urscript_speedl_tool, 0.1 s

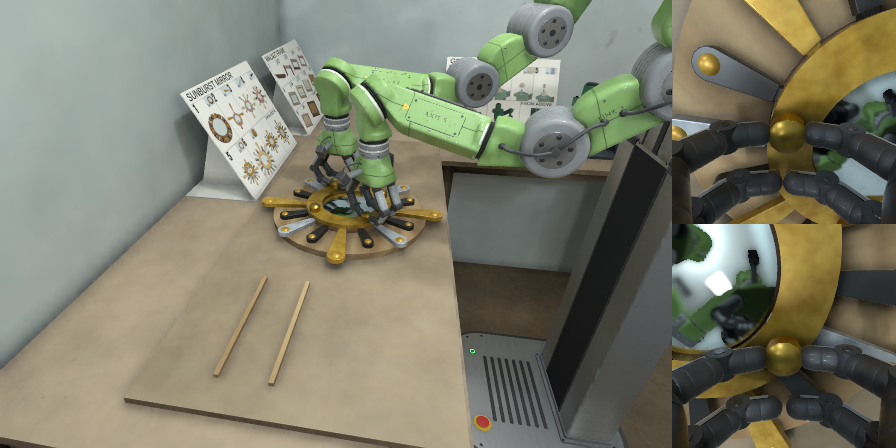R 6 447 925, 3 100 7, -90 -1 43, 19, tips 18 -17 131, 18 18 130, -18 9 127, -18 -9 127. L 80 447 762, 5 100 4, -60 -1 80, 19, tips 19 19 131, 18 -16 131, -18 -8 128, -18 8 128. Base. Camera 1304, 0 52 85, 100 0 0

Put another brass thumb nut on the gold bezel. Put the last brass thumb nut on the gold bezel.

speedl(in_tool([-0.001, 0.003, 0.004, 0.00, 0.00, 0.00]), a=5) # right
rq_move(248) # right
set_thumb([0.000, -0.011, 0.008]) # right
set_index([-0.005, 0.010, 0.006]) # right
set_middle([0.000, 0.000, 0.000]) # right
set_ring([0.000, 0.000, 0.000]) # right
speedl(in_tool([-0.002, 0.003, 0.004, 0.00, 0.00, 0.00]), a=5) # left
rq_move(246) # left
set_thumb([0.001, 0.015, 0.001]) # left
set_index([-0.005, -0.024, 0.006]) # left
set_middle([0.000, -0.013, 0.012]) # left
set_ring([0.000, 0.013, 0.011]) # left
set_base([0.000, 0.000, 0.00])
